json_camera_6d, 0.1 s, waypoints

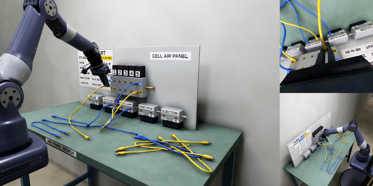R -196 -50 1198, 29 81 52, -78 -11 61, 11. Base. Camera 390, -1 -98 -20
{"arm": {"position": [-0.196, -0.050, 1.198], "rotation": [-0.553, 0.581, -0.597, -0.782, -0.114, 0.613], "gripper": 0.011}, "base": [0.000, 0.000, 0.000]}

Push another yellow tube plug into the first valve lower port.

{"arm": {"position": [-0.188, -0.035, 1.215], "rotation": [-0.569, 0.584, -0.580, -0.767, -0.120, 0.631], "gripper": 0.000}, "base": [0.000, 0.000, 0.001]}
